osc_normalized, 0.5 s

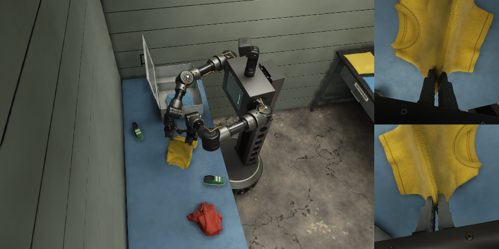R 579 41 141, -5 3 -100, 61 79 0, 7. L 475 122 141, 5 -3 -100, -61 -79 0, 7. Base. Camera 830 1129 1772, -19 -57 -80, -95 31 0

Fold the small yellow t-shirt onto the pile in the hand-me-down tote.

[-0.010, -0.008, 0.441, -0.004, -0.011, -0.041, 0.88, 0.009, 0.010, 0.440, -0.006, 0.011, -0.040, 0.89, 0.000, 0.000, 0.000]
